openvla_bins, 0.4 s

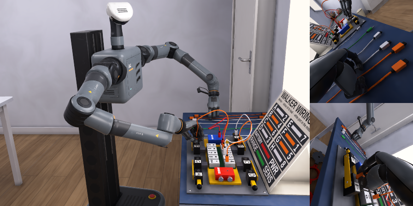R 183 169 1300, 52 78 36, 44 -60 67, 0, tips 14 45 121, 25 63 126, 6 56 124, -13 53 120. L 337 96 1727, 5 96 29, 11 -30 95, 7, tips 17 -30 107, 25 -62 109, 6 -44 75, -13 -40 66. Base. Camera 623, -5 -95 -30

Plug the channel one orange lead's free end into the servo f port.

128 131 128 127 130 129 0 128 128 128 128 128 128 128 128 128 128 128 128 128 128 128 128 128 128 19 128 128 128 128 128 128 128 128 128 128 128 128 128 128 128
